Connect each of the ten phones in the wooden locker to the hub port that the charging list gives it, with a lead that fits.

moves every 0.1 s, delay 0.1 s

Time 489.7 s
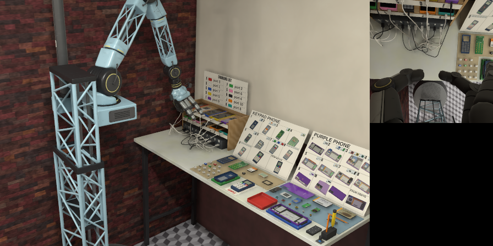C520 R499702837527595517560497420031t500472658i530625657m500526660r470625657e447529800

R486498497t500490502m500509502
Rt500489508m500511507
Rt500490511m500509510
Rt500493509m500507509
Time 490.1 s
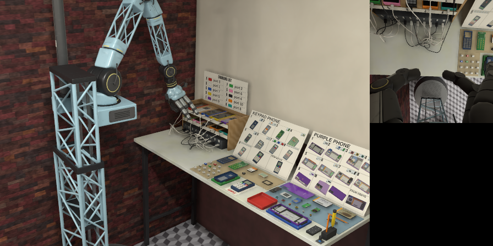C520 R494701836527595516560497420056t500460665i530625657m500539667r470625657e443527800

Rt500496505
hold
Rt500496502
Rt500499500
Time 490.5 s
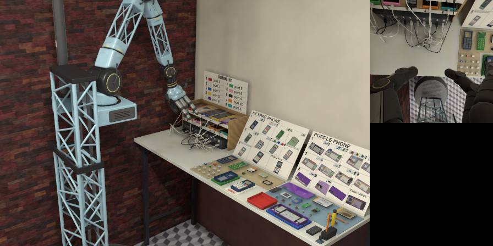C520 R494701836527595516560497420064t500455671i530625657m500543672r470625657e443527800

Rt500501499
hold
hold
hold
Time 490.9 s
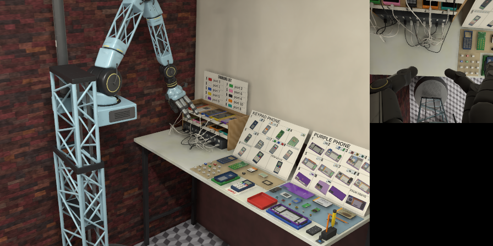C520 R494701836526595516560497420064t500455670i530625657m500542672r470625657e443527800

hold
hold
hold
hold
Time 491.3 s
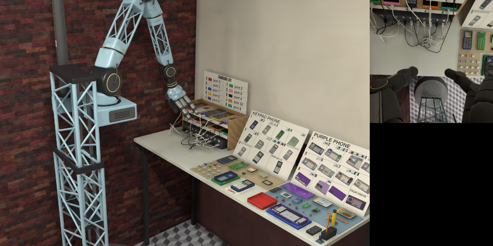C520 R494701836526595516560497420063t500456670i530625657m500542672r470625657e443527800

hold
hold
hold
hold
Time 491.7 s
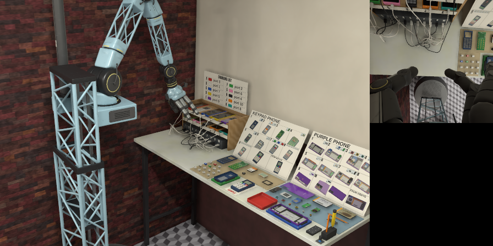C520 R494701836526595516560497420063t500456670i530625657m500542672r470625657e443527800

done
